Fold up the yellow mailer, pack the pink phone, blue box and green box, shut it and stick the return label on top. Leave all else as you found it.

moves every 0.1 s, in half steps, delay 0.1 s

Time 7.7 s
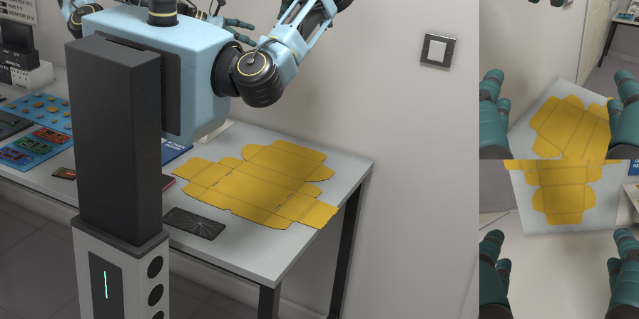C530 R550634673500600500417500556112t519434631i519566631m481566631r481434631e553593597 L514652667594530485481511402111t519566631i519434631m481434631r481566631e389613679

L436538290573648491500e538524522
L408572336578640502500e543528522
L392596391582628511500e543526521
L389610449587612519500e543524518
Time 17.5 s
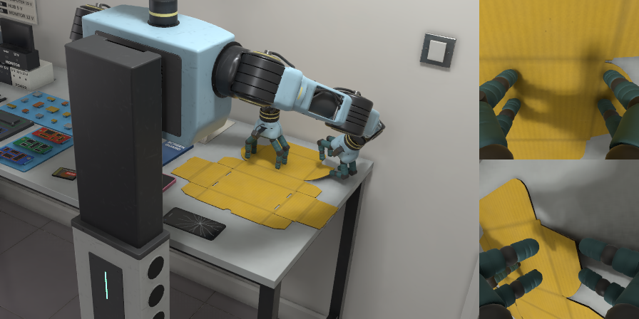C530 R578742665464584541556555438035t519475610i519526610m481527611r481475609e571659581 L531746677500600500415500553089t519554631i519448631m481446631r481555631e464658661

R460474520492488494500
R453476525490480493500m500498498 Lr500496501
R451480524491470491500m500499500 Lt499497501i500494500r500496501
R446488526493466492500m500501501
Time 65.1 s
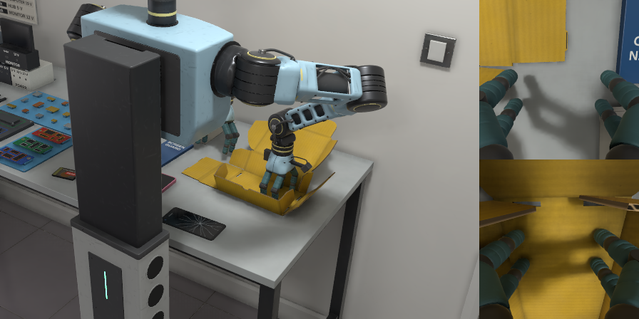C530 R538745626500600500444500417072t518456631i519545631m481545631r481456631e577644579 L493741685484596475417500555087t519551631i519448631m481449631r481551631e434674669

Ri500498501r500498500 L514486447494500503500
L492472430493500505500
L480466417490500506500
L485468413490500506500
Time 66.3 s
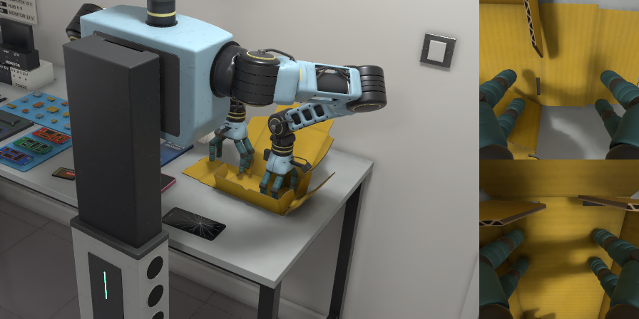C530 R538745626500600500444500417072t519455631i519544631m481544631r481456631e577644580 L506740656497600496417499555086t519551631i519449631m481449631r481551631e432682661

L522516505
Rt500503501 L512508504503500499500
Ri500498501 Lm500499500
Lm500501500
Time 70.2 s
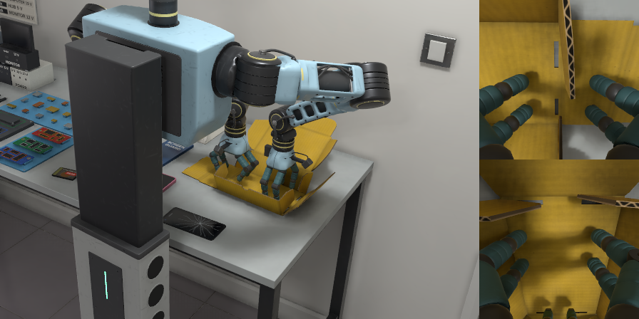C530 R538737626500600500444500417066t518459631i519541631m481541632r481456631e579639577 L506745648499600500417500556057t519537619i519463619m481463619r481537619e430685658

R449426430476500515500i500503500 L496514495
R436476415469500520500r500500501 L496508498
R445544428473500517500
R466588457481500510500e484552526
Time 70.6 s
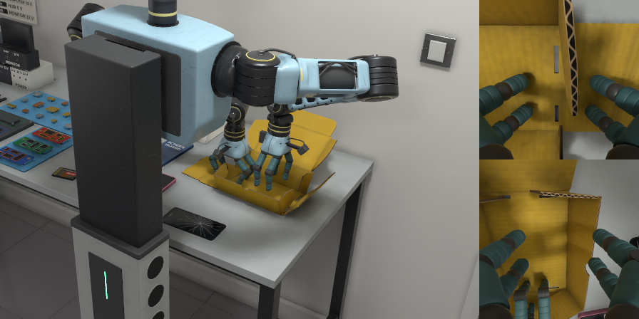C530 R530730614490599487445484418071t518457631i519544631m481543632r481455631e580637574 L506747648500600500417500556057t519537619i519463619m481463619r481537619e430685658

R493580492491500504500e484538530
R510544516
R521514529
R522506532
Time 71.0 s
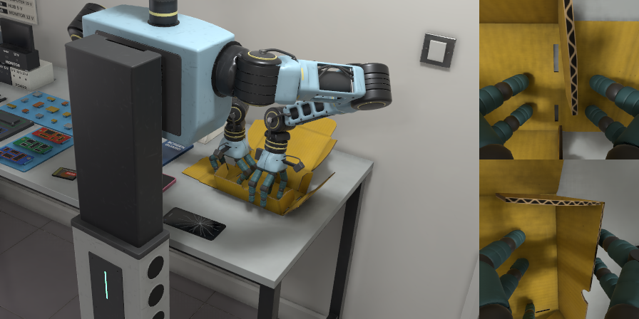C530 R530740614488598483445479419071t518457631i519544631m481543632r481456631e578642578 L506747648500600500417500556057t519537619i519463619m481463619r481537619e430685658

R517516527
R512526520
R505528512
R502524505
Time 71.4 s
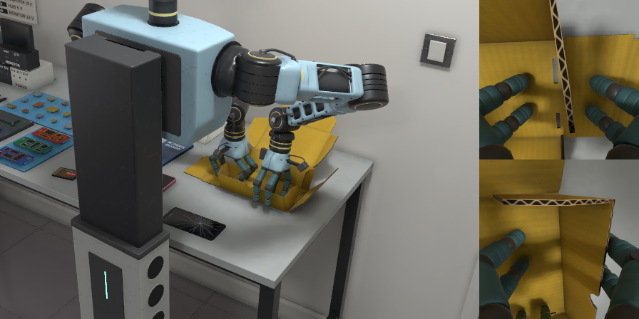C530 R533743618488598483445479419070t518457631i519544631m481544632r481457631e577643580 L506747648500600500417500556057t519537619i519463619m481463619r481537619e430685658

R500518500m500501499r500499500
Rt500497500
R499516497r500496500
Rt501495500
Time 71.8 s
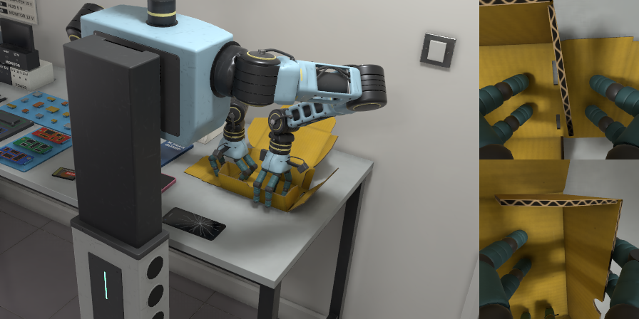C530 R533743619490598485444482419068t518459631i519544631m481545631r481459631e577644580 L505747648500600500417500556057t519537619i519463619m481463619r481537619e430685657

Rr500495500
Rt501493500m500499500r500494500
Rr500493501
Rt500492501r500493501 L502498501
Rt500492501r500492501 L503484504
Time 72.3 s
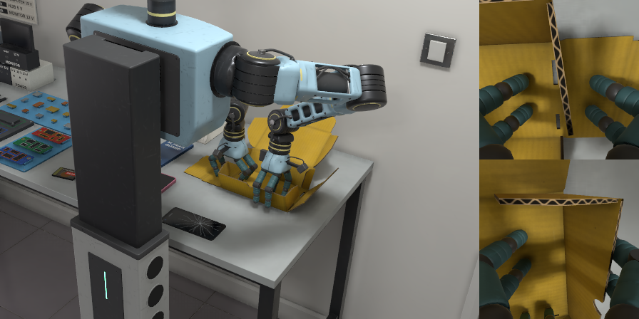C530 R533743619490598485444482419069t519459631i519544631m481544631r481459631e577644580 L505747648500600500417500556057t519537619i519463619m481463619r481537619e430685658

Rt500491501 L506468510500498500500
Rr500492500 L510458519500496500500
Rt500491500r500492500 L515460528500494500500
Rt500490499r500491500 L516468529500494500500
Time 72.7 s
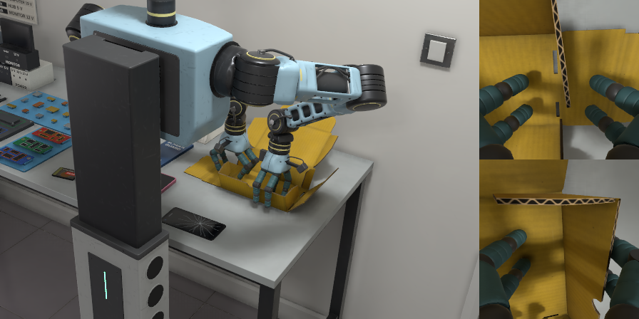C530 R532743618490598485444482419069t519458631i519544631m481544631r481458631e577643580 L507741650500600500416500555057t519537619i519463619m481463619r481537619e431683659

L516476526500494500500
L511484517
Rt500490499r500491500
Rr500490500
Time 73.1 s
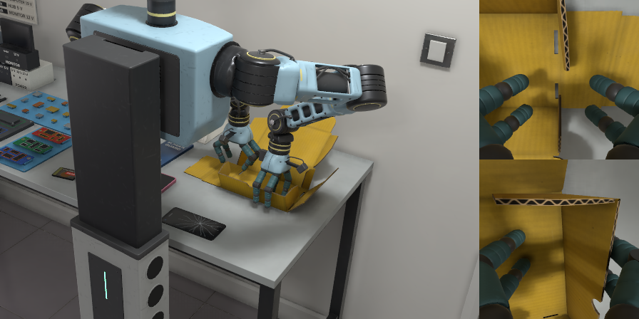C530 R532743618490598485444482419071t519457631i519544631m481544631r481457631e577644580 L509738653500600500415500552057t519537619i519463619m481463619r481537619e433682660

hold
Rt500491500
hold
Rr500489500 Lt500495505i500504503m500504503r500496503
Rt500493500
Lt500495505
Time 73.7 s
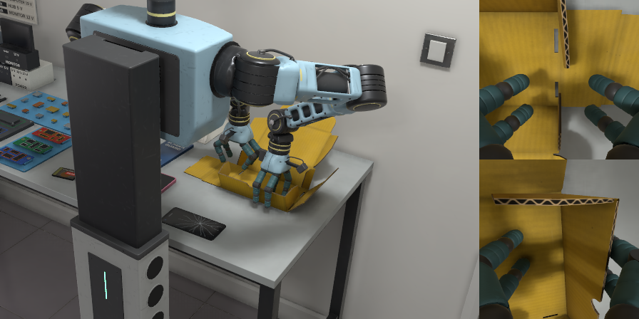C530 R532743618490598485444483419073t519454631i519544631m481544631r481457631e577643580 L509738653500600500415500552052t519534622i519465621m481465621r481534621e433682660

Rt500494500 Lt500494505i500504503m500504503r500496503
Lt500494505i500504503m500504503r500496503
Lt500494505i500504503m500504503r500496503
Rt500494500r500488499 Lt500494504i500504502m500504502r500496502
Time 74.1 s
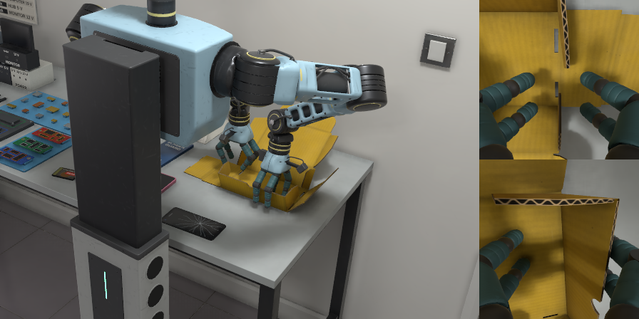C530 R532743618490598485444483419073t519455631i519544631m481544631r481457631e577643580 L509738653500600500415500552040t519527629i519470624m481470624r481530624e433682660

Rt500495500 Li500504502m500504502r500496502
Li500504502m500505502r500495502
Li500504502m500506501r500495501
Rr500487499 Lt500499500i500504502m500507500r500494500
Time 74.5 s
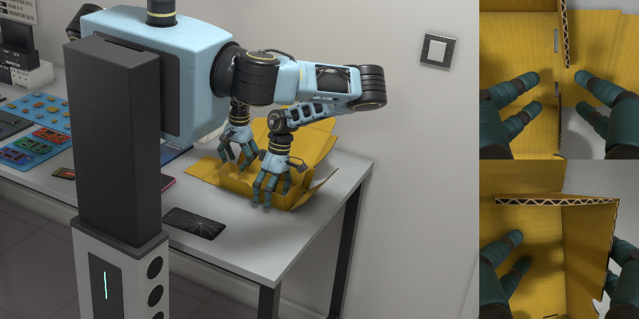C530 R532743618490598485444483419073t519455631i519544631m481544631r481457631e577643580 L509738653500600500415500552033t518523631i519474626m481474626r481526626e433682660

Li500505502m500507500r500493500
Rt500496500 Li500505502m500507500r500493500
Li500505502m500507500r500493500
Rr500486499 Li500502502m500508499r500492499
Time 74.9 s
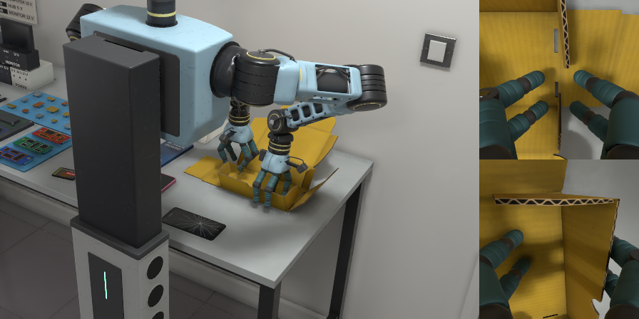C530 R532743618490598485445483419073t519455631i519544631m481544631r481457631e577643580 L509738654500600500415500552028t518523631i519479628m481482626r481518626e433682660

Li500500502m500508499r500492499
Li500498502m500508498r500492498
Rt500497501 Lm500508498r500492498
Rr500485499 Lm500508498r500492498
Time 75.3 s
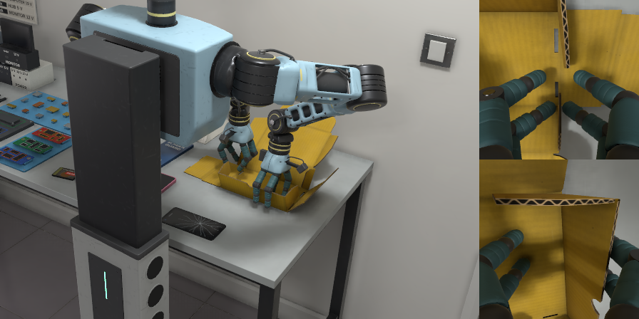C530 R532743618490598486445483419072t519455631i519544631m481544631r481457631e577643580 L509738654500600500415500552028t518523631i519478631m481491624r481510624e433682660

Lm500508498r500492498
Rr500486498 Lm500508497r500492498
L502502501m500508497r500492497
Rt500497500
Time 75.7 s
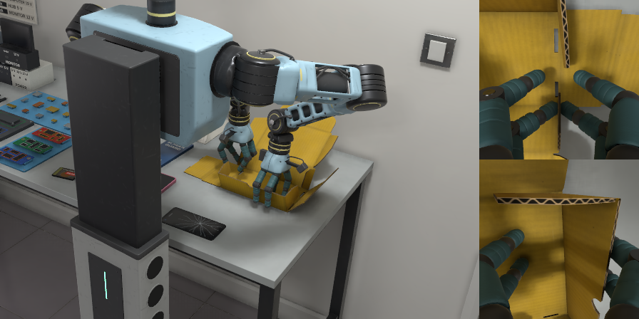C530 R532743619491599486444483419072t519456632i519544631m481544631r481452631e577643580 L509738654500600500415500552029t518523631i519478631m481493625r481508625e433682660

Rt500501500i500496500m500495501r500503501 L500506500
Rt500505500i500489500m500489500r500515501 L498508499
R499506497t500509499i500483499m500483499r500522500 L496514495
R498496495i500488498m500487498r500520500 L493518492
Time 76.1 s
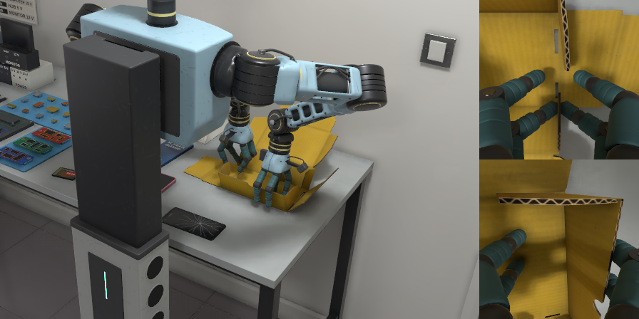C530 R533743619490599486444483419060t519460631i519536631m481537631r481452630e577643580 L509739653500600500415500552029t518523631i519478631m481493625r481507625e433682660

R503490499493498505500t500504500i500495498m500494498r500515501 L492522489
R509486509495494504500t500492501i500513501m500513501r500495501 L491524486
R514486516496492503500t500491500 L491522486
R514494516497492501500t500493500m500515501r500490500 L490522488
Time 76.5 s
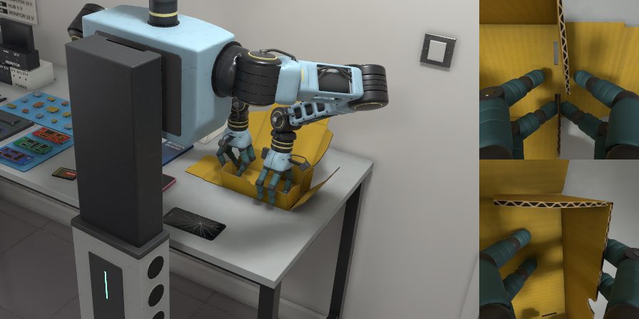C530 R534742620488598483447480418063t519458631i519538631m481539631r481460632e577643580 L508742652500600500415500552029t518523631i519478631m481493625r481508625e431684659

R510504512i500506500m500509500 L493518492
R505512507 L494514495
R501518503m500503500
R499518502m500501500
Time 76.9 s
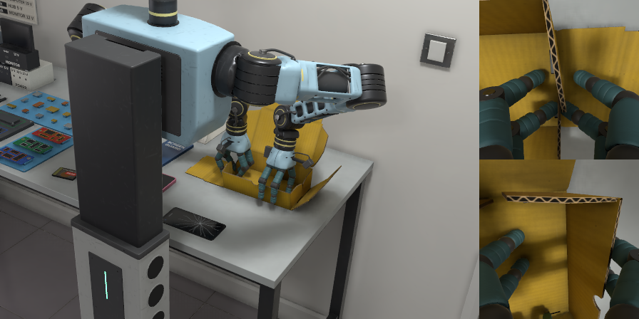C530 R536743622489598482449479417071t519456631i519544631m481548631r481457631e576644581 L507744651500600500415500552029t518523631i519478631m481493625r481508625e431684658

Rm500499500
hold
Rm500497500
Rt500497500r500497500
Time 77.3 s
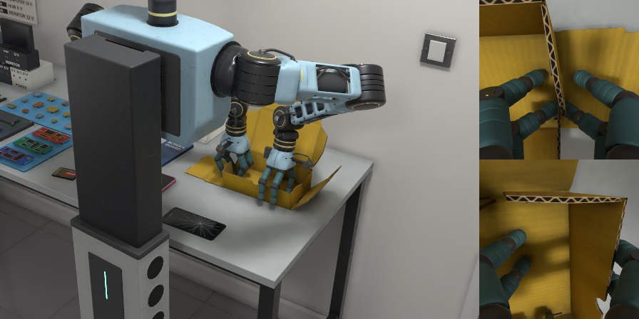C530 R536743622490598484448481417070t519458631i519544631m481547631r481458631e576644581 L507745650500600500415500552029t518523631i519478631m481493625r481508625e431684658

R497512496m500497500r500496500
R497512496496498503500m500497501
Rt499496501m500496501r500495501 Lt500490501i500507500
Rt499495501 Lt500489500i500512497
Rr500494501 Lt500488499i500512496
Lt500487497i500512496
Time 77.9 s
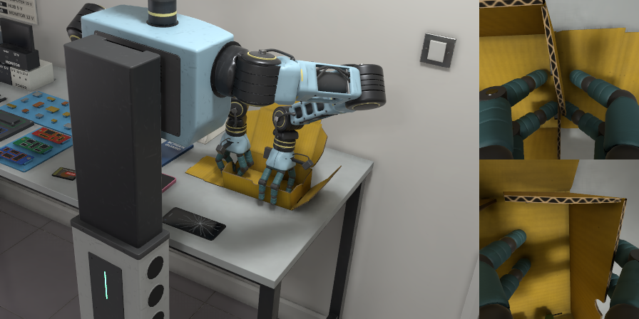C530 R536743622490598484448481416070t519458631i519544631m481544631r481458631e576644581 L507745650500600500415500552013t518514631i519484630m481493625r481508625e431684658

Rt499495500r500494500 Li500511495
Rt499494500 Li500511495
Rr500493500 Lt500493498i500511495
Rm500499500
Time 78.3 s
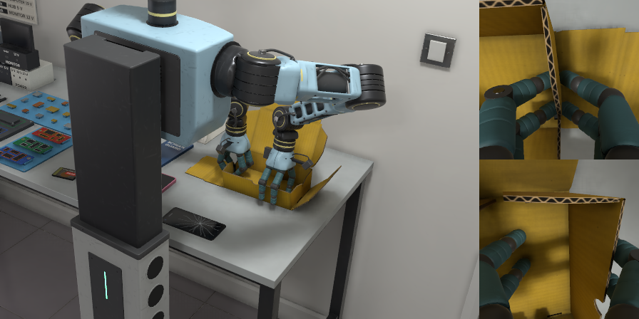C530 R536743622490598484448481416071t519457631i519544631m481544631r481458631e576644581 L507745650500600500415500552000t518507630i519492627m481493625r481508625e431684658

Rt499494500r500493500
Rt499493500 Lt500495497
Rr500492500 Lt500492495
Lt500489494
Rm500500499 Lt500486492
Rt499493500r500492500 Lt500484492
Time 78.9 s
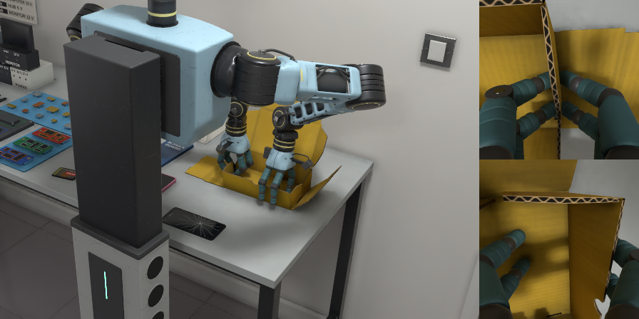C530 R536743622490598484448481416071t519457631i519544631m481543631r481457631e576644581 L507745650500600500415500552000t518505629i519491627m481493625r481508625e431684658

Lt500484492
Rt499492500r500491500
hold
hold
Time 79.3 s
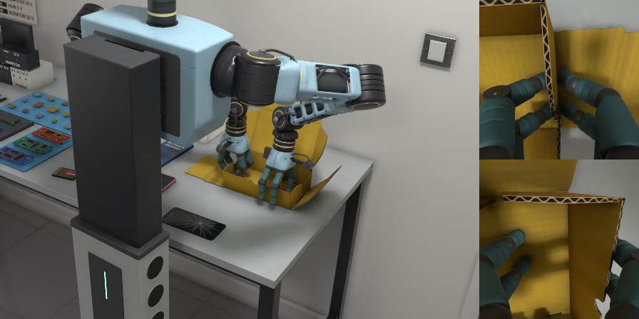C530 R536743622490598484448481416071t519457631i519544631m481543631r481457631e576644581 L507745650500600500415500552000t518502629i519489628m481493625r481508625e431684658

Rt499492499r500491499
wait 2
Rm500501501r500490500
R499510502490500506500
R501508503484500510500r500490500
R503506504480500512500 L500504500
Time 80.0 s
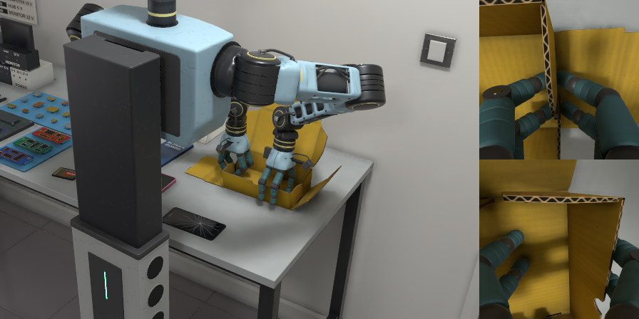C530 R536743622489598482448479417073t518455631i519544631m481545631r481457631e576644581 L507745650500600500415500552000t518502629i519489628m481493625r481508625e431684658

R503506504479498514500m500499500 L500508500
R503508504480498512500t500494500 L498508499
R501508503481498510500m500497500 L498510499
hold
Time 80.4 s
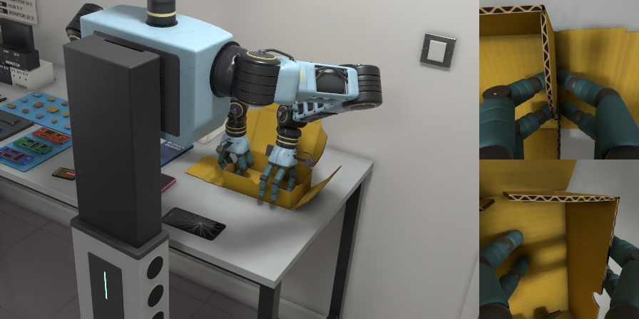C530 R536742623484595473450469419073t518455631i519544631m481546631r481456631e575645583 L507745651501600501415500552000t518502629i519489628m481493625r481507625e431684658

R499512502490500506500t500495501
Rm500496500r500490500 Lt501501499
Li500510496
Rm500495499
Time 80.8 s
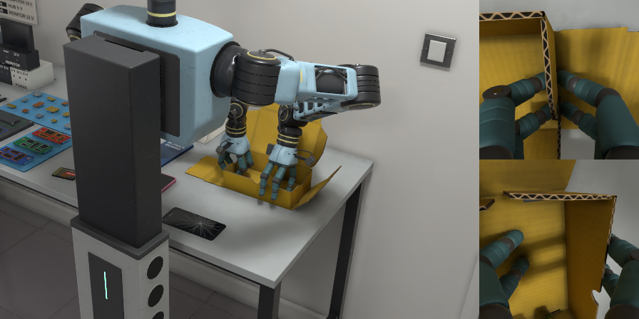C530 R536741623484595472450467420073t518455631i519544631m481546631r481456631e575645584 L507745651501600501415500552000t519506630i519491628m481493625r481507625e431684658

Rt500496500 Lt500496498i500507497
Lt500492497
Rm500496500 Lt500497498i500497500
Lt500507498i500495499
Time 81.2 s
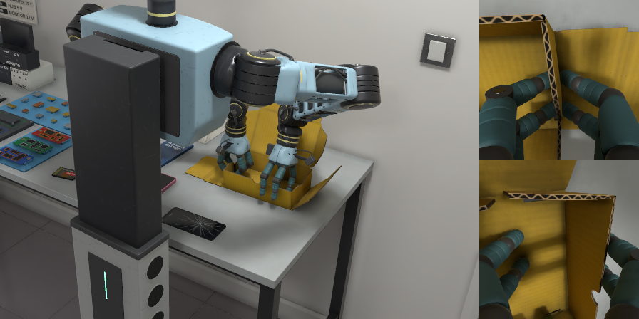C530 R536741623484595472450468420073t518455631i519544631m481544630r481456631e575645584 L507745651501600501415500552000t519506629i519490628m481493625r481507625e431684658

Rt500496500r500489499 Lt500507498i500495499
Lt500507498i500495499
Rt500496500 Lt500504501
Rm500499501 Lt500501502i500498500
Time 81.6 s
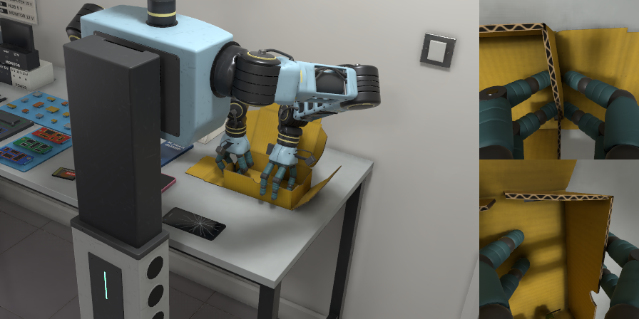C530 R536741623483594472450467420073t518455631i519544631m481542631r481457631e575645584 L507745650501600501415500552013t519514628i519484627m481493625r481507625e431684658

Rt500496500m500500501
hold
hold
Rm500501500r500488498
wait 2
R499512497493500505500t500496500r500488499 L500504500489500508500
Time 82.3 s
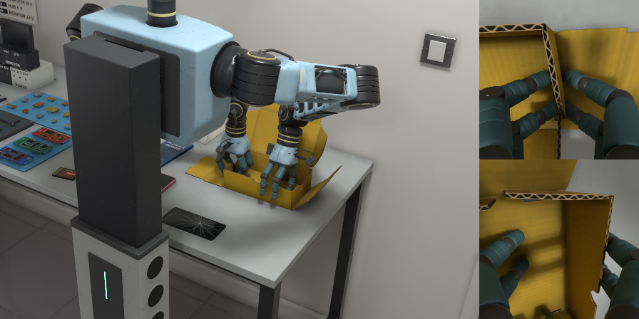C530 R536741623483594471450467420072t519456631i519544631m481544631r481455631e574645584 L507745650501600501415500552013t519513629i519484627m481493625r481507625e431684658

R499512497489500508500r500489499 L500502500479500514500
R500510500485500510500 L501502503471500516500
R500510500485500510500t500497500m500500499 L501502503472500515500
L500502500478500511500
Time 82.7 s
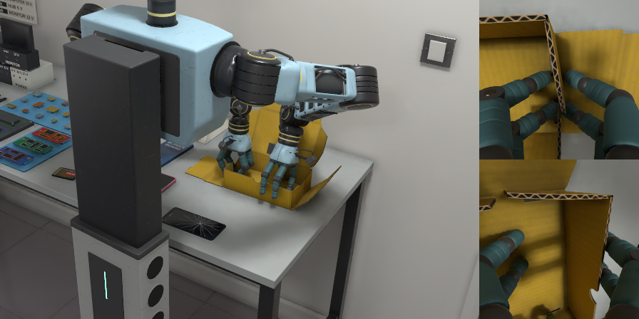C530 R536741623480593467451462421072t519456631i519544631m481544631r481455631e574646585 L507745650493599488415501552013t519513629i519484627m481493625r481508625e435683658

hold
Rm500499500r500490500
R497512496494498503500
hold
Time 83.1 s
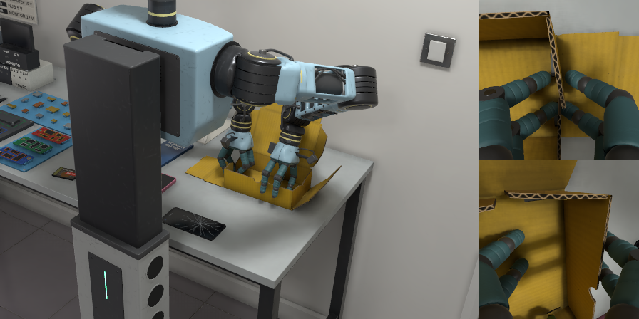C530 R536741624480592466452461422072t519456631i519544631m481545631r481456631e573646585 L507745650491598484415501552013t519513629i519484627m481493625r481508625e436683658

hold
Rm500498500
Lt500488498i500507500
Li500509498
Lt500489498i500509498
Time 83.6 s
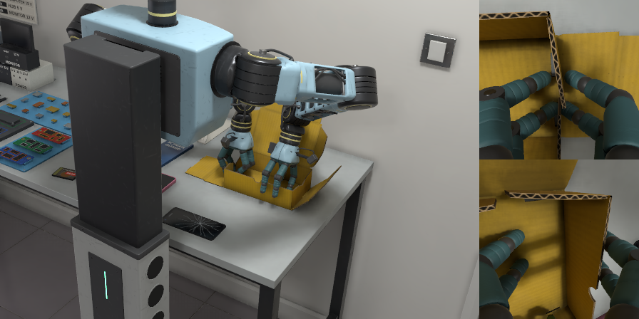C530 R536741624480592466452460422072t519456631i519544631m481544631r481455631e573646585 L507744650491598484415501552005t519508629i519486627m481493625r481508625e436683658

Rt499496500m500498501 Lt500494499i500510496
Lt499491497i500511495
Lt499487495
Rr500491500 Lt499485493
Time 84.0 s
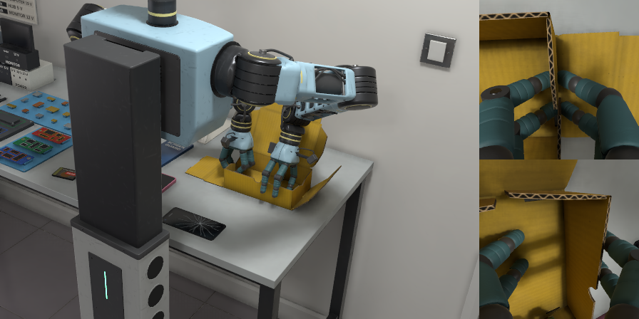C530 R536741623480592466452460422072t519456631i519544631m481544631r481455631e573646585 L507744650491598484415501552000t518502629i519488627m481493625r481508625e436683658

hold
Rr500491501
Lt501499497i500511495
Rm500499500 Lt501499496
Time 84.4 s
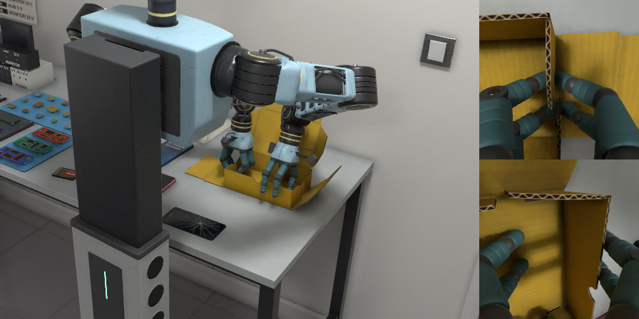C530 R536741624479592466452460422073t518455631i519544631m481544631r481455631e573646585 L507744650491598484415501552000t518501629i519487627m481493625r481508625e436683658

Rt500497500 Lt502499496
Rr500491500 Lt501495495i500509497
Lt500491494i500507497
Rt500498500 Lt499487494i500507497
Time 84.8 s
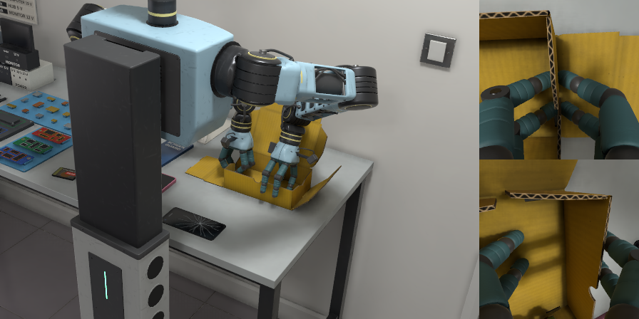C530 R536741624479592466452461422073t518455631i519544631m481545631r481456631e574646585 L507745650491598484415501552000t520504627i519490627m481493625r481508625e436683658

Rm500498499
Rm500497499
Rr500492500 Lt500497500
R496514495t501498500 Lt499496501
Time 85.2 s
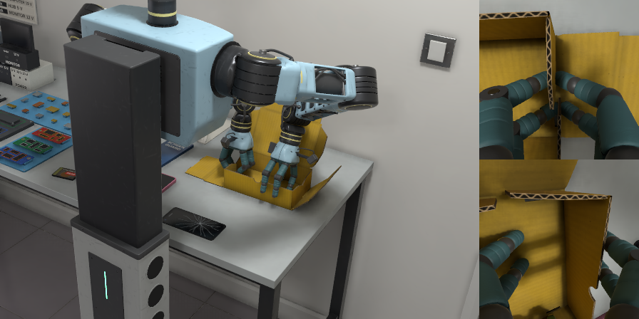C530 R537741624479592466452461422073t518455631i519544631m481544631r481456631e574646585 L507745650491598484415501552000t519502627i519487627m481493625r481508625e436683658

Rm500498500 Lt499495500
Lt499492498i500509496
Lt500490495i500510496
Lt500490494
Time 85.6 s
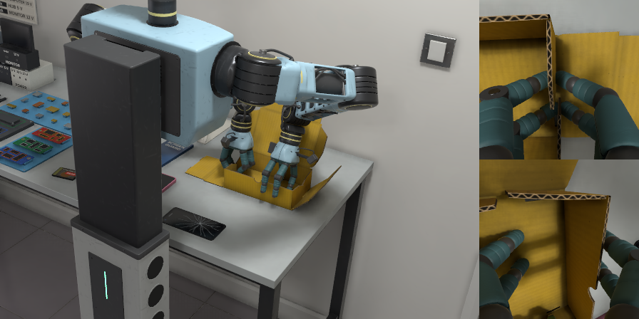C530 R537741624480592466452461422073t519455631i519544631m481543631r481456631e573646585 L507745650491598484415501552000t518501629i519487627m481493625r481508625e436683658

Rt501499500m500499501
Rr500491499
Rt500501498i500498496r500496497 L498504499500500500500
Rt500505492i500495491m500500499r500503492 L498506499505500498500
Rt500505491i500495491r500505491 L496508498513500493500
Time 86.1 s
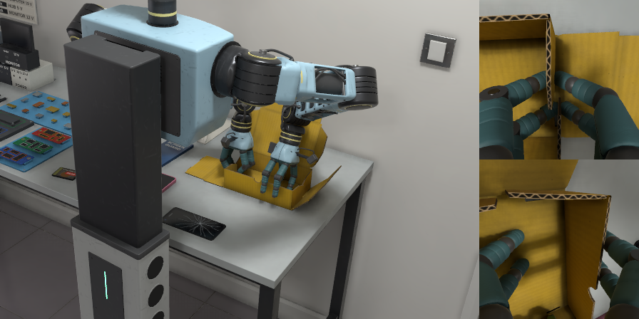C530 R537741624480592466452460422071t519456630i519543630m481544631r481456630e573647586 L507745650491598484415501552000t518500629i519486628m481493625r481508625e436683658

Rt500507493i500494495m500496500r500508494 L496508498519500490500
Rt500514498i500478496m500474493r500524496 L496508495523500487500
R497490496500500500500t500523494i500465488m500458482r500536488 L497510496520500488500
R497478496504500497500t500497499i500503497m500503495r500497497 L497508496516500490500
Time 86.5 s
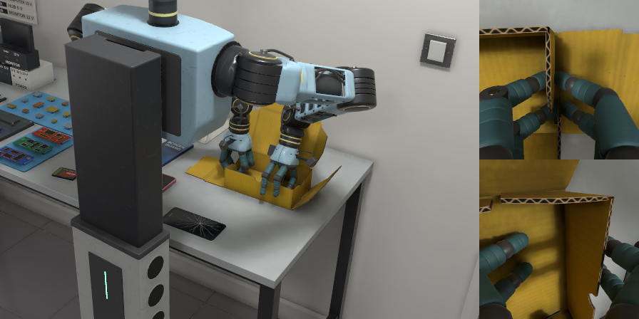C530 R536742623479591464453458422047t519468623i519531623m481532629r481470623e573647586 L507745651497600494415500552000t518500628i519486628m481493625r481508625e432684658

R497436494514498491500t500494500i500507501m500509502r500492501 L496508498
R497390489526496484500t500487501i500519502m500523504r500481502e539420452 L496508498505500498500
R510364485532514478500t500493499i500512500m500511495r500488500e547404423 L496508498503500499500
R530366482532540474500e545408406
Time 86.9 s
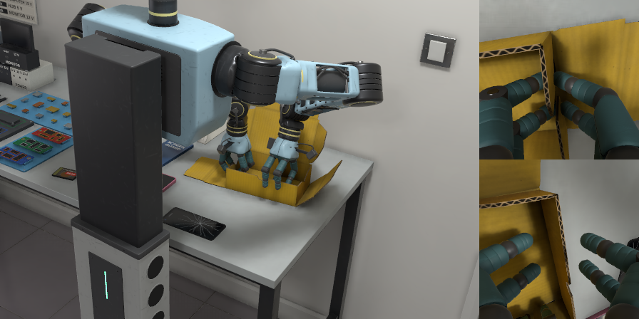C530 R536731622484595473451469418050t519465621i519532621m481535627r481468621e578637579 L507745650500600499415500552000t518500628i519486628m481493625r481508625e431684658

R553392480525570475500
R570420483517588477500
R579440483512600481500
R584454483510604485500
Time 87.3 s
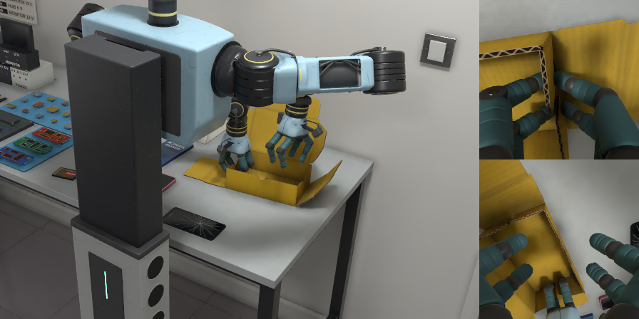C530 R545713620492599492421489440060t519462620i519538620m481538620r481462620e583627561 L507745650500600500415500552000t518500628i519486628m481493625r481508625e431684658

R590470479507606495500
R598488477505604507500 Li500509497
R608512471506600523500
R613532465507594538500
